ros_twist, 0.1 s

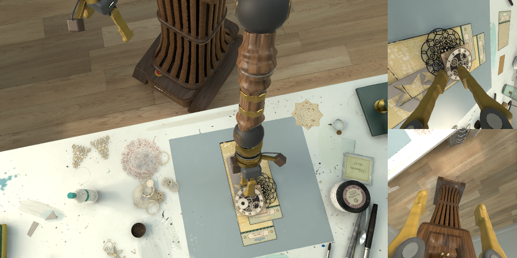R 429 41 274, 0 0 -100, 0 -100 0, 100. L 542 540 34, 40 39 -83, 59 58 56, 22. Camera 659 434 908, -19 -13 -97, -55 84 0

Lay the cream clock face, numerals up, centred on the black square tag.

right_twist: {linear: {x: 0.000, y: 0.000, z: 0.000}, angular: {x: 0.00, y: 0.00, z: 0.00}}
right_gripper: {position: 0.100}
left_twist: {linear: {x: -0.062, y: -0.059, z: 0.087}, angular: {x: -0.01, y: -0.01, z: 0.02}}
left_gripper: {position: 0.022}
